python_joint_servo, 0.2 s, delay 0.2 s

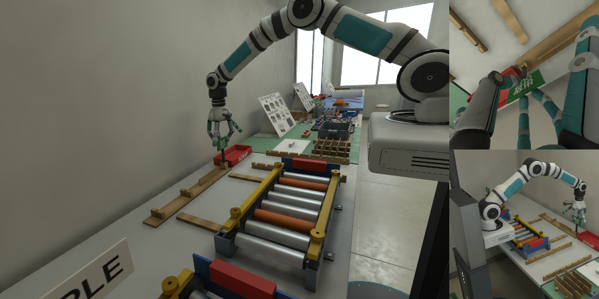R joints 6 49 73 0 58 -6, 714 -66 152, 0 0 -100, 100 0 0, 29, tips 0 -23 146, 113 -37 129, 13 19 147, -14 18 146, -113 -37 129. Torso joints 717. Base. Camera 192 740 421, 51 -80 -31, -85 -51 -8
arm.servo_j([0.101, 0.855, 1.272, -0.003, 1.014, -0.102])
arm.gripper.move(0.029)
arm.move_thumb(0.000, -0.023, 0.146)
arm.move_index(0.113, -0.037, 0.129)
arm.move_middle(0.013, 0.019, 0.147)
arm.move_ring(-0.014, 0.018, 0.146)
arm.move_little(-0.113, -0.037, 0.129)
torso.move(0.717)
base.move(0.000, 0.000, 0.000)

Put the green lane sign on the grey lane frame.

arm.servo_j([0.103, 0.874, 1.280, 0.004, 0.984, -0.107])
arm.move_thumb(0.000, -0.024, 0.147)
arm.move_middle(0.013, 0.018, 0.147)
arm.move_little(-0.112, -0.037, 0.129)
